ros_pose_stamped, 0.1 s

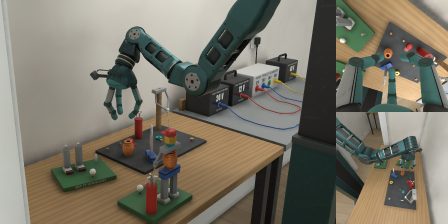R 520 76 150, 0 0 -100, -3 -100 0, 44, tips 0 -30 152, 26 15 153, -26 15 153. Camera -384 936 606, 60 -72 -34, -77 -64 2
pose: {position: {x: 0.5195, y: 0.0764, z: 0.1495}, orientation: {x: -1.000, y: 0.015, z: 0.001, w: 0.002}}
gripper: {position: 0.0438}
thumb: {thumb_x: 0.0000, thumb_y: -0.0304, thumb_z: 0.1524}
index: {index_x: 0.0264, index_y: 0.0153, index_z: 0.1529}
middle: {middle_x: -0.0257, middle_y: 0.0148, middle_z: 0.1527}

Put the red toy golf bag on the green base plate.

pose: {position: {x: 0.5345, y: 0.0361, z: 0.1505}, orientation: {x: -0.995, y: 0.098, z: 0.001, w: 0.003}}
gripper: {position: 0.0440}
thumb: {thumb_x: 0.0000, thumb_y: -0.0308, thumb_z: 0.1523}
index: {index_x: 0.0264, index_y: 0.0156, index_z: 0.1529}
middle: {middle_x: -0.0255, middle_y: 0.0147, middle_z: 0.1526}
